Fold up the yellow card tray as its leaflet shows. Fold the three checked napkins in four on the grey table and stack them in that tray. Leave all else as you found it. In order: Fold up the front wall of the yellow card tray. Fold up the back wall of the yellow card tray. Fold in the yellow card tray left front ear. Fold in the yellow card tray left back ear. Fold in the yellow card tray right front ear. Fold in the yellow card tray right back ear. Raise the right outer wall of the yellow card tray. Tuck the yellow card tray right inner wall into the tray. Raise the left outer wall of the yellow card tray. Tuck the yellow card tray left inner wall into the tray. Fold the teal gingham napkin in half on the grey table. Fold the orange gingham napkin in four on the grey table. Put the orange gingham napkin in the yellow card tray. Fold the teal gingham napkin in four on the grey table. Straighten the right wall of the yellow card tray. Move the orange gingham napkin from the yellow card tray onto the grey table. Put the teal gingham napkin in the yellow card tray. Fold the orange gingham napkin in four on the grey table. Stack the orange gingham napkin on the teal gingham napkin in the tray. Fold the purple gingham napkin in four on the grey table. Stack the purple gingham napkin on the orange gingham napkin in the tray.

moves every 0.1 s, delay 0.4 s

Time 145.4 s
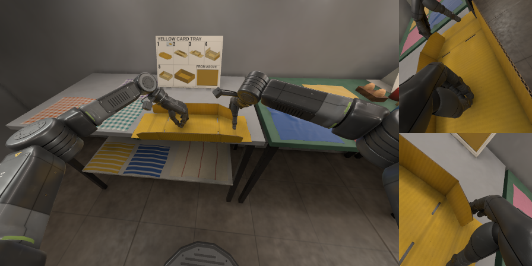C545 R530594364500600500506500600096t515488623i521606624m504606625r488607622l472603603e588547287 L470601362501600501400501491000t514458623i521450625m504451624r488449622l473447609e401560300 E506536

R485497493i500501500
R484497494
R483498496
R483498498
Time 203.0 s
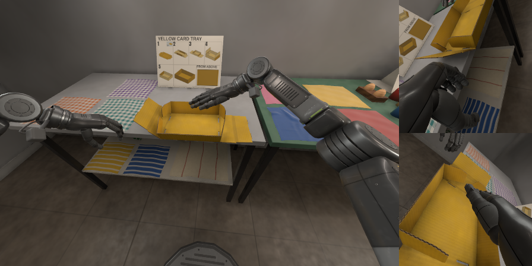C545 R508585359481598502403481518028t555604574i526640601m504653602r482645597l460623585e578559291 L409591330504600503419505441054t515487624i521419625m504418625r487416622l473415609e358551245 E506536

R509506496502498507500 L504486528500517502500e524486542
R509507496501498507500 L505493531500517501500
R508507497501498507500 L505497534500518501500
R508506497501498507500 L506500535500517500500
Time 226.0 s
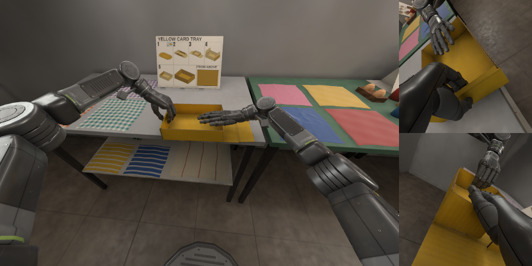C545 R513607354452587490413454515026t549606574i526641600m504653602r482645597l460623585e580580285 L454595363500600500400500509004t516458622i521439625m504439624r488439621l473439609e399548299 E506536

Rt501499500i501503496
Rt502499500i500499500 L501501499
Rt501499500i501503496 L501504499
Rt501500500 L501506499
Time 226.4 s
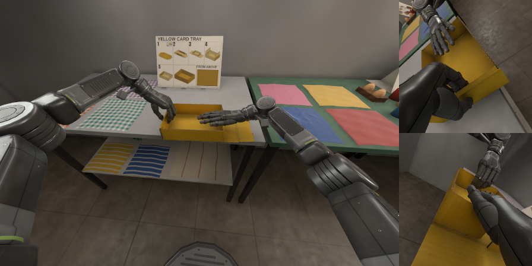C545 R513607354452587490413454515027t551605575i526640601m504653602r482645597l460623585e580580285 L454595363500600500400500509004t516458622i522440625m504440625r487440621l473440609e399547299 E506536

Rt499500500 L501508499
Ri500503496 L500509499
Rt499500500i500499500
Ri500503496 L500510499
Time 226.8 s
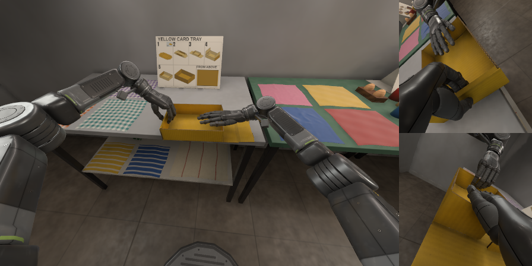C545 R513607354452587490413454515027t551605574i526640602m504653602r482645597l460623585e580580285 L454595363500600500400500509004t516458622i522440625m504440624r487440621l473440608e399548299 E506536

hold
Lt504471485
hold
Ri500499500
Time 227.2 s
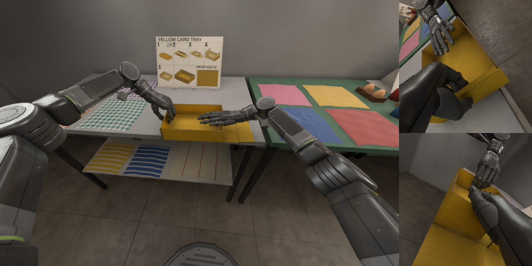C545 R513607354452587490413454515026t548606574i526639602m504653602r482645597l460623585e580580286 L454595364501600501400501509003t516458622i522440625m504440624r487440621l473440608e399548299 E506536

Ri500503497
hold
hold
Ri500500499 L501509499t503476488i498514494m500506497l500500501
Ri500500499 L501507499t502482492i498511496m500504498r501502500
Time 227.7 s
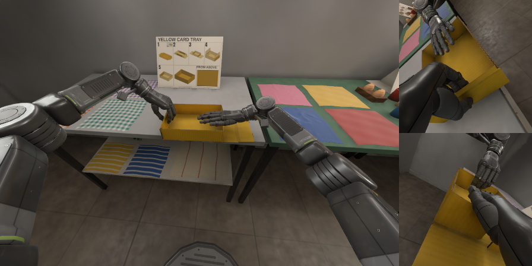C545 R513607354452587490413454515026t548606574i526640601m504653602r482645597l460623585e579580286 L454595364501600501400501509003t516458622i522440625m504440624r487440621l473440608e399548299 E506536

Ri500500499 L501505499t501487495i499508498m500503499r501501500
Rt500500501i501503496 L501503499t501489496i499507498m501502499l500501500
Lt501491497i500506498m501502500
L500502499t501492497i500505498r500501500
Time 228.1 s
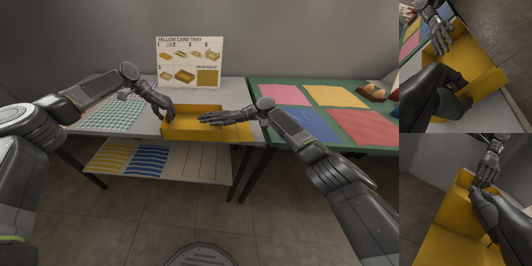C545 R513607354452587490413454515027t548606574i526642599m504653602r482645597l460623585e579580286 L454595364501600501400501509003t516458622i522440625m504440624r487440621l473440609e399548299 E506536

Lt500493498i500504499m500501500l500501500
Rt501500500i500503496
Lt500494498i499503499
Rt502499500
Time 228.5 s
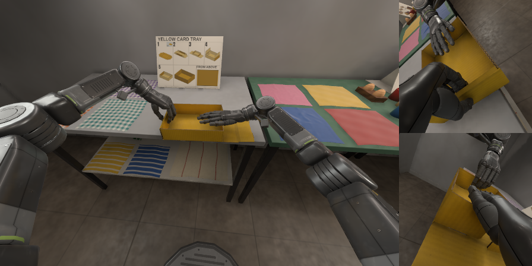C545 R513607354452587490413454515026t549606574i526640601m504653602r482645597l460623585e580580286 L454595363500600500400500509005t516460623i521440625m504440624r488440621l473440609e399548299 E506536

Rt503498501 Lt501494498i500503499
hold
Rt501499501
Rt499500500
hold
L500499499500500500500
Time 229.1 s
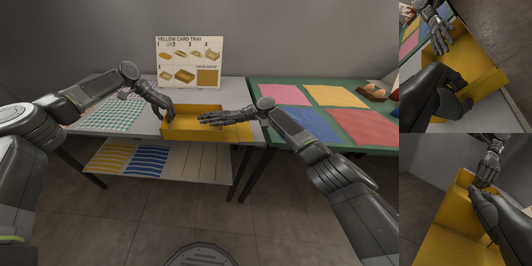C545 R513607354452587490413454515027t551605574i526640601m504653602r482645597l460623585e580580285 L454595363500600500400500509006t516460623i521440625m504439625r488440622l472440610e399548299 E506536

Rt499500500
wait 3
Lt500497499i500502500m500501500
L500501499t500501500i500499500m500499500r500499500l500499500
hold
Lt500502500i500498500m500498500r500498500l500498500
Rt500500501i500499500 Lt500502500i500498500m500498500r500498500l500497500
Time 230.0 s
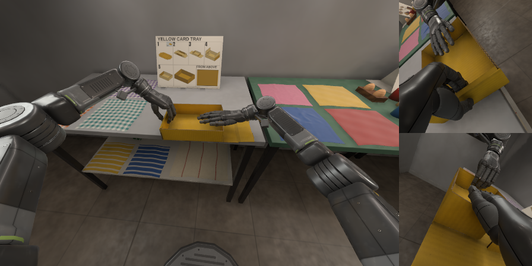C545 R513607354452587490413454515026t548606574i526641601m504653602r482645597l460623585e580580285 L454595363500600500400500509006t516460623i521439625m504439625r488440622l472440610e399548298 E506536

Rt501500501i500503496 Lt500502500i500498500m500498500r500497500l500497500
L500500500m500498500
hold
Rt501499500 Lm500500499
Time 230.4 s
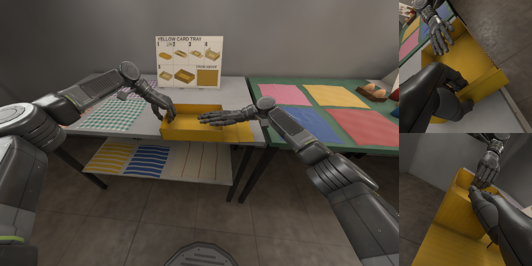C545 R513607354452587490413454515026t548606574i526641601m504653602r482645597l460623585e580580285 L454595363500600500400500509011t516462623i521437625m504437625r488437622l473439610e399548299 E506536

Rt502499500 L501499499i500501499
Rt501499500i500499500 L502499499
Rt502499501i501503496 Li500502499
Lm500501500
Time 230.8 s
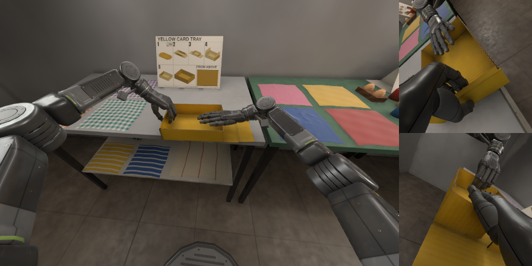C545 R513607354452587490413454515026t550606574i526641601m504653602r482645597l460623585e580580285 L454595363500600500400500509015t516464623i521434625m504434625r488435622l473436610e399548299 E506536

hold
Lm500502500
Ri500499500
Ri500503496 L500500502i499503500
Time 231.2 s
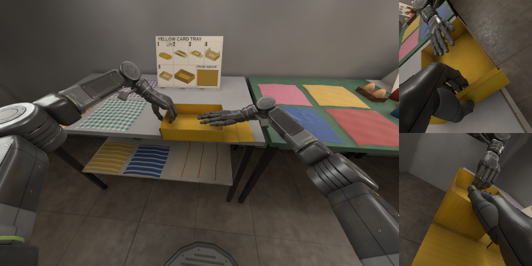C545 R513607354452587490413454515026t551605574i526639602m504653602r482645597l460623585e580580285 L455595363500600500400500509016t516464623i521434625m504434624r488435622l473436610e399548299 E506536

L500501504500499501500
Rt500499500 L500501505
Rt500500499 L500502505
L500502505t501499499
Rt501500500i500499500 L501502505500499500500i500502499
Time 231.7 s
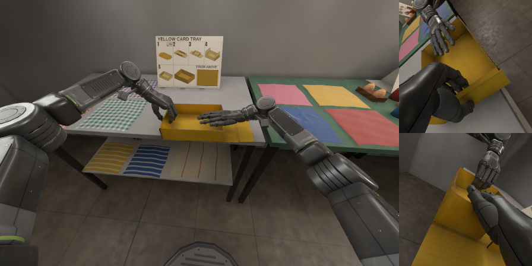C545 R513607354452587490413454515026t551605575i526639603m504653602r482645597l460623585e580580285 L455595363500600500400500509015t516465623i521434625m504434625r488435622l473436610e399548299 E506536

Ri500503496 L501501505
L501501506
L500501506t499498500i501502500
L501502505m501502500
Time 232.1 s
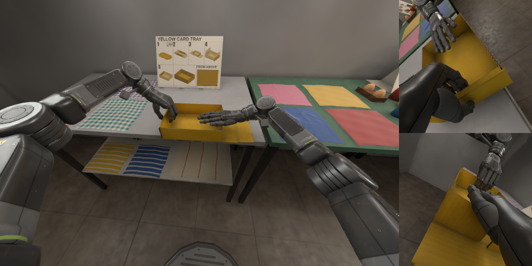C545 R513607354452587490413454515027t550605574i526641600m504653602r482645597l460623585e580580285 L455596366500600500400500508015t516465623i521435625m504435625r488435622l473436610e402549300 E506536

Rt500499501i500499500 L500502505r500501500
Ri501503497 L501502505500499500500i500501500
L501501505
L501501505
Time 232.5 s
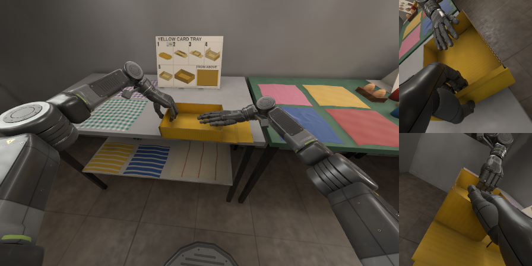C545 R513607354452587490413454515027t551606574i526641600m504653602r482645597l460623585e580580285 L455597368500600500400500507015t517465623i521436625m504435625r488435622l473436610e405549302 E506536

Ri500500499 L500501505t499498499m499501499
Rt503499501i500500499 L500501504
Rt502499501i500500499 Li499500499
Rt502499501i500503496 L500500500i499500500r500501499
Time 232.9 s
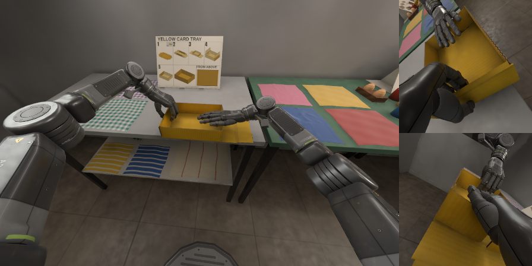C545 R513607354452587490413454515027t550605574i527641600m504653602r482645597l460623585e580580285 L455598370500600500400500506014t516465623i522436625m505436625r488435622l473436610e408550303 E506536

Rt500500501 Lt500498500i499499500
Li500499500m499500500
Rt499500500 Lt499505502i500501501m499498501r499500500l500501500
Rt498500500 Li500503501m500498501
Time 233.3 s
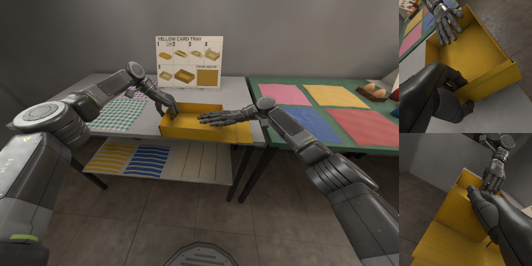C545 R513607354452587490413454515027t551605574i527640601m504653602r482645597l460623585e580580285 L455598372500600500400500506014t516465623i522436625m504436624r488435622l473436610e410550304 E506536

hold
L500499499t500499500i500501500m501500500
Rt501500500 Lt501487496i500506498m500503499r501501500l500502499
Lt503476491i500512496m500507498r501503499
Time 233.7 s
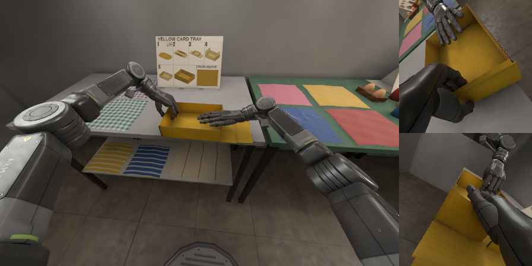C545 R513607354452587490413454515027t552605575i526640601m504653602r482645597l460623585e580580285 L455598372500600500400500506015t516465624i521435625m504435625r488435621l473436610e410550304 E506536

Lt503471487i499516494m500508497r501504499l500502499
Lt503476489l500502500
Li499513495m500505498
Lt503478490r500502500l500503500
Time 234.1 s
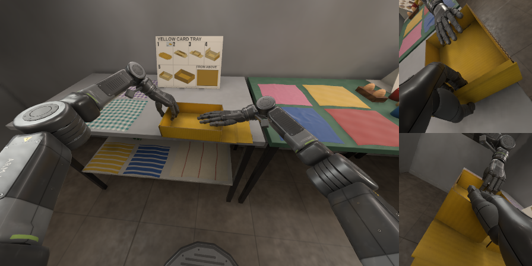C545 R513607354452587490413454515027t550605574i526640601m504653602r482645597l460623585e580580285 L455598372500600500400500506015t515466624i521437626m504434625r487435621l473437609e410550304 E506536

Ll500504499
Li500513495
Lr500503499
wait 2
R501496499 L502499499500499500500
R501488499t500499501
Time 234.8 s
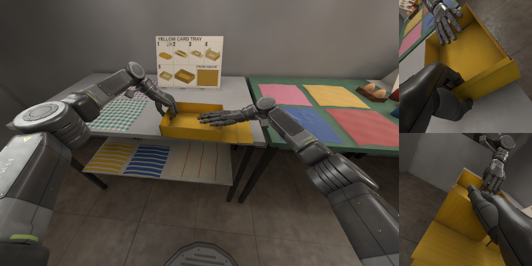C545 R513607354452587490413454515027t551605574i526640601m504653602r482645597l460623585e580580285 L455599372500600500400500506005t515460622i521441624m504439624r488438621l472438609e410550304 E506536

R500476499
R498467498t503499501 Li499515494m500506498l501502500
R494465497500504500500t503500500
R489468497500509499500t503500500
R484475498500514498500t502500499e515491496
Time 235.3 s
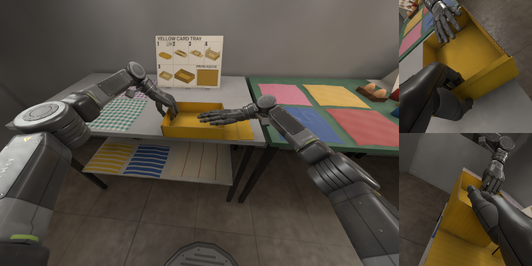C545 R513605354452587490412454515027t551605575i526640601m504653602r482645597l460623585e580579285 L455599372500600500400500506004t516459622i521440625m504439624r488439621l472440609e410550303 E506536

R480482498501517497500
R477485497501519497500t502499500
R476486497501519497500
R476485497501519497500t500499500
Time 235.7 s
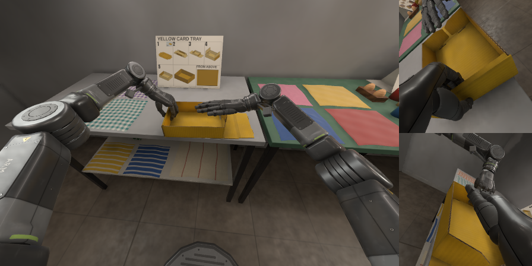C545 R510592353453588493413455522028t554604575i526641601m504653602r482645597l460623585e583576285 L455598372500600500400500506004t516459622i521441625m504440624r488439621l473440609e410550303 E506536

R477486497501518497500t499500500
R476485496501518497500i500499500
R476486496500518498500i500503496 Lt501478490r500502499
R477486497501518498500
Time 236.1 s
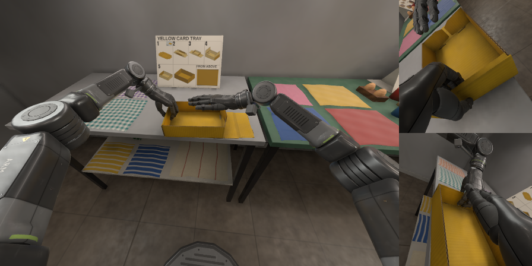C545 R500586353457590506420459543029t556604575i526641601m504653602r482645597l460623585e589571283 L455598372500600500400500506004t516459622i521441625m504440624r488439621l473440609e410550303 E506536

R479488498501516498500
R483489498501513498500e486485508
R488492498500510499500i501503496
R495494499500506499500
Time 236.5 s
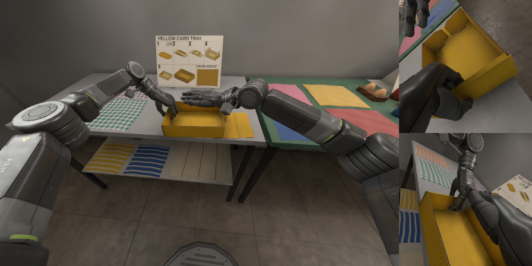C545 R492581353463592515430461560028t555604574i526639603m504653602r482645597l460623585e589562285 L455598372500600500400500506004t516459622i521440625m504440624r488439621l473440609e410550303 E506536

Ri500499500
Ri500503496
R501499499
hold
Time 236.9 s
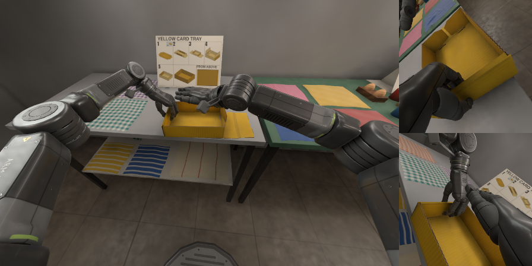C545 R485578353469592523442463572028t555604574i526641601m504653602r482645597l460623585e584556288 L455599372500600500400500506004t516459622i521440625m504440624r488440620l473440609e410550303 E506536

Rt501499501i499500500m500499501 L500498498t500479490m501506497l500502500
Rt502491507i494481516m500477517r501491508l500499501
Rt498478512i491449527m500430521r502455523l501482513
Rt487465512i492420521m501400489r506411506l510439515
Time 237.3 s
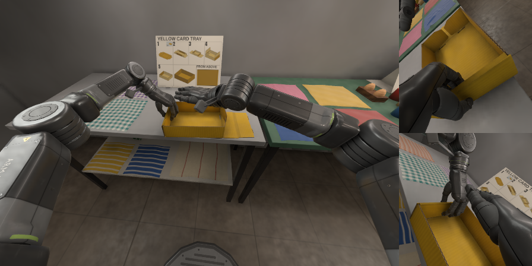C545 R485577353470592523442463573028t555604574i526640601m504653602r482645597l460623585e583555289 L455599372500600500400500506004t516459622i521440625m504440624r488440620l473440609e410550303 E506536

Rt474457503i496433509m502419459r507410467l516421485
Rt471461496i501461499m501461456r505443450l514439464
Rt480474496i501488498l510477461
Rt490489497i500497499
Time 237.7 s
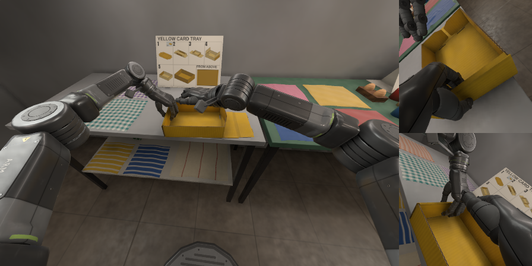C545 R485577353470592523442463573001t554590585i518607623m504605625r484616616l461612595e583555289 L455598372500600500400500506004t516459622i521440625m504440624r488440620l473441609e410550303 E506536

Rt497498497i500496499m501500495r500500494
R498499499500502500500t497499497i500495498r500501496l500500498
R493499499500505499500 Lt500479491l501503499
R486498500500509499500
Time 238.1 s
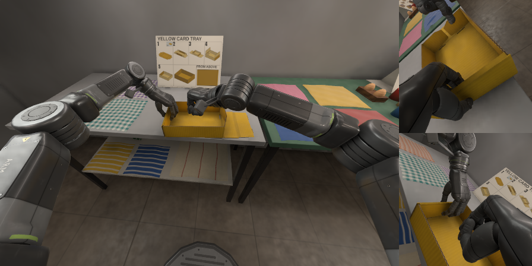C545 R485577353470592523442463573000t524546584i517554626m506544579r490539571l477539564e583555289 L455598372500600500400500506004t516459622i521440625m504440624r488440620l473441609e410550303 E506536

R480498501500512498500t500499499
R475498502500515497500
R473497502500517497500
R472497502500518497500
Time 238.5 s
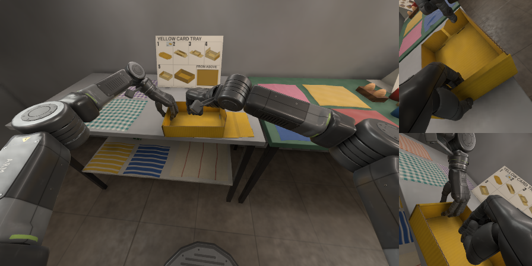C545 R483577353471593524445463575000t521545581i517548624m507544575r490540566l477539560e582555289 L455598372500600500400500506004t516459623i521441625m504440624r488440620l473441609e410550303 E506536

R471498502500519497500e452489508
R471498502500519497500e451484505
R472497502500518497500e448479502
R475501502500516497500e452484499
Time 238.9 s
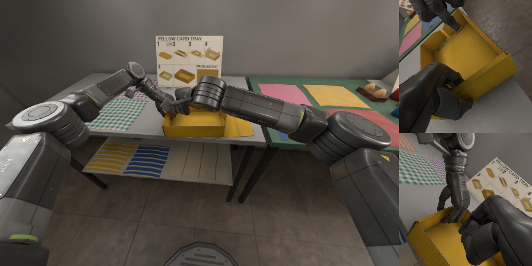C545 R474577355480594529461465585000t521544580i517548624m507544575r490540566l477539560e570554294 L455599372500600500400500506004t516459623i521440625m504440624r488440620l473442609e410550303 E506536

R479508501501512498500e460494498
R486514500501507499500
R492515500
R497511499
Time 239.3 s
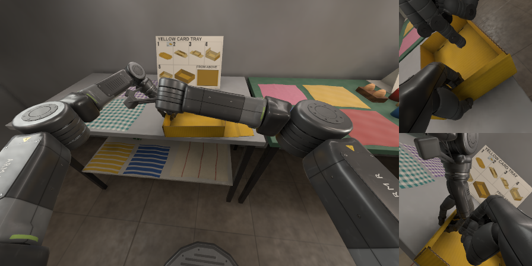C545 R462577356492595532482467593000t521544580i517548624m507544575r490540566l477539560e550548296 L455599372500600500400500506004t516459623i521440625m504440624r488440620l473442609e410550303 E506536

hold
R500500498 Lt499479490l500501500
hold
hold
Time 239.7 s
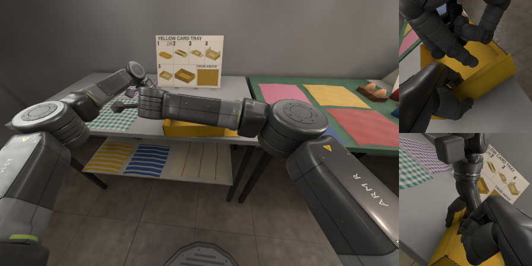C545 R457582357496594533490467594000t521544580i517548624m507544575r490540566l477539560e539547295 L455598372500600500400500506004t516459623i521440625m504440624r488440620l473442609e410550303 E506536

R501499499
R501500499
R501502499
R501503499
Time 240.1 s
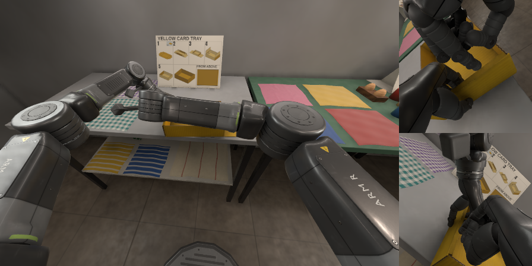C545 R457583356496594533490467594000t521544580i517548624m507544575r490540566l477539560e538548295 L455598372500600500400500506004t515459623i521440625m504440624r488440620l472442609e410550303 E506536

R501503499
R501502499 Lt498480491m500506497l501502499
R501502499
R501502499
R501502499
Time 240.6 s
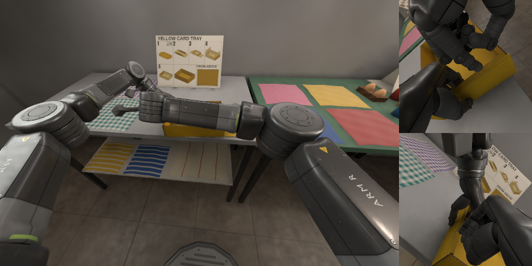C545 R457584357496594533490467594000t521544580i517548624m507544575r490540566l477539560e538549295 L455598372500600500400500506004t515459623i521440625m504440624r488440620l472442609e410550303 E506536

R501502499
R501503498
R501504498i499504502
R501498499i500499500
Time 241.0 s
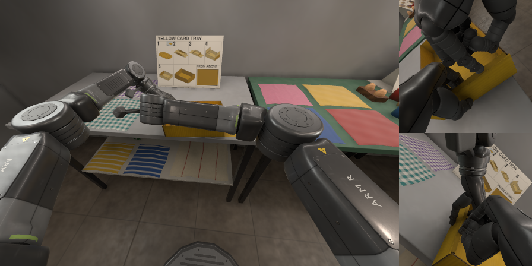C545 R457585357496594533490467594000t521544580i517548624m507544575r490540566l477539560e538549295 L455598372500600500400500506004t515459623i520440625m504440623r488440620l473442609e410550303 E506536

Ri500503501
Ri500501500
Ri500499500
hold
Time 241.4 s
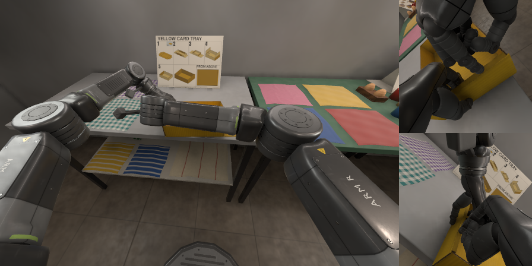C545 R457586357496594533490466594000t521544580i517549625m507544575r490540566l477539560e538550296 L455599372500600500400500506004t515459623i520440625m504440623r488440620l472442609e410550303 E506536

hold
R501500499
R501503499
R501505498
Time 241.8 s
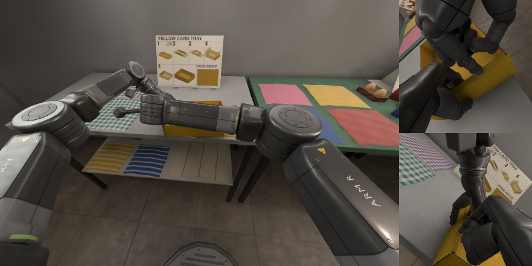C545 R457586357496594533490467594000t521544580i517550625m507544575r490540566l477539560e538550295 L455598372500600500400500506004t515459623i520440625m504440623r488440620l473442609e410550303 E506536

R501507498
R501508499
R501509499i500498499
R501510499
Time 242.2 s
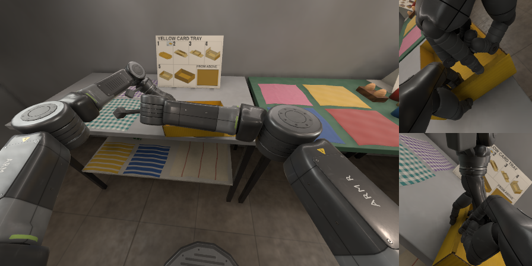C545 R457586357496594533490466594000t521544580i517548625m507544575r490540566l477539560e538550295 L455599372500600500400500506004t515459623i520440625m504440623r488440620l473442609e410550303 E506536

hold
Ri500499500 L501498499
Ri501496499
hold
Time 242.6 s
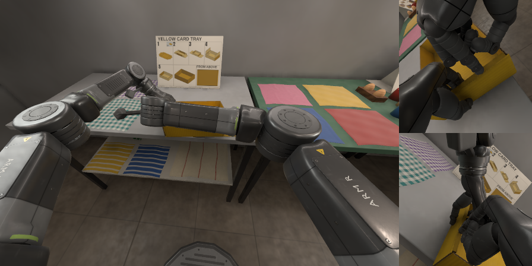C545 R456586357496594534490466593000t521544580i517550625m507544575r490540566l477539560e538551296 L455599372500600500400500505004t515459623i520440625m504440623r488440620l472442609e410550304 E506536

hold
R501510499 Lt499483493i500512496l501501500
R501510499i500496499 Lt498488495i500509497m501504498
Lt498491497i500507498m500503499r501500500
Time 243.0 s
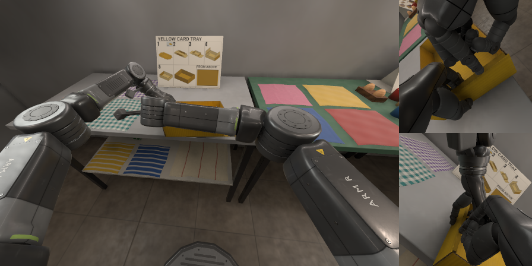C545 R456586357496594534490465593000t521544580i517549625m507544575r490540566l477539560e538551296 L455599372500600500400500506004t515459623i520440625m504440623r488440620l472442609e411551304 E506536

Lt498493497i500506498m500502499r500499500
Lt499494498
Ri501495498 Lt499495498i500505498m500501499r500498501l501500500
Lt500495499i500505499r500498501l500499500
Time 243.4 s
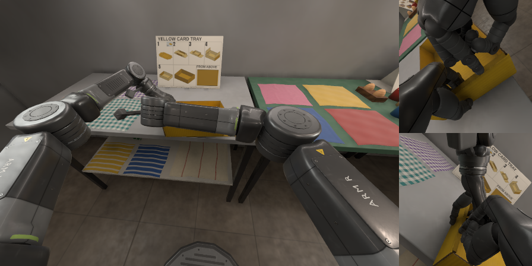C545 R456586357496594534490465593000t521544580i517549625m507544575r490540566l477539560e538551296 L455599372500600500400500506005t515460623i521440625m504440623r488440620l473442609e411550304 E506536

Lt500496499i500504499m500501500
Ri501494498
Li500505499
Ll500499500
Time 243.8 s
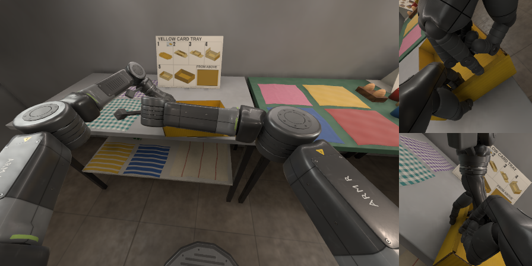C545 R456586357496594534490465593000t521544580i517549625m507544575r490540566l477539560e538551296 L455599372500600500400500506006t514461623i521440625m504440623r488439621l473442609e411550304 E506536

hold
Lm500502500
R501510499
Ll500499500
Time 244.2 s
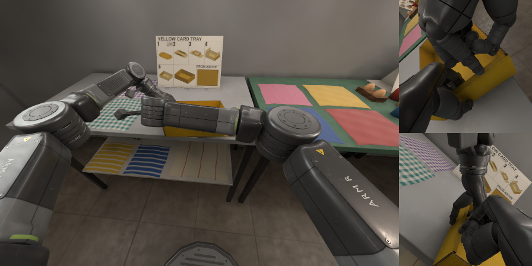C545 R456586357496594534490465593000t521544580i517548625m507544575r490540566l477539560e538551296 L455598372500600500400500506006t515461624i521440626m504440624r488438621l473441609e411550304 E506536

L500500500
R501510498
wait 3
R501503499 Lt501492498i500507498m500503499
R501495498 Lt501491497
R501484496i501494498
R503474491499500500500 L500499499i499508497
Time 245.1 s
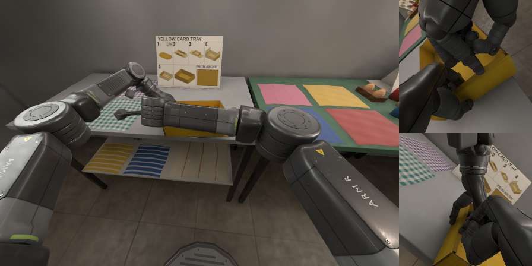C545 R456586357496594534490465593000t521544580i517548625m507544575r490540566l477539560e538551296 L455598372500600500400500506006t515461624i521440626m504440624r488438621l473440609e411551304 E506536

R507478480498501500500i500501500 Lt500492497
R510489469498502499500i500502501e512491500
R511499463497502499500e511495501
R512503461497502499500e511498501
